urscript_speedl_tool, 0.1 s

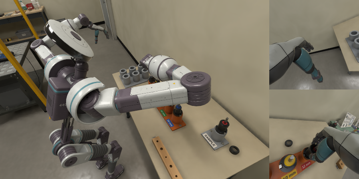R 148 750 809, 0 100 3, 89 1 -45, 40, tips 21 27 153, 34 88 155, 9 87 154. L -394 586 1424, 0 100 0, -75 0 -66, 119, tips 22 14 152, 30 -130 154, 6 -130 154. Camera 916, -7 68 73, 99 10 0

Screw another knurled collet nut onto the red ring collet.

speedl(in_tool([0.000, 0.001, 0.003, -0.10, -0.05, 0.21]), a=5) # right
rq_move(201) # right
set_thumb([0.000, 0.000, 0.000]) # right
set_index([0.000, 0.000, 0.000]) # right
set_middle([0.000, 0.000, 0.000]) # right
speedl(in_tool([0.000, 0.001, 0.000, 0.00, 0.00, 0.00]), a=5) # left
rq_move(0) # left
set_thumb([0.000, 0.000, 0.000]) # left
set_index([0.000, 0.000, 0.000]) # left
set_middle([0.000, 0.000, 0.000]) # left
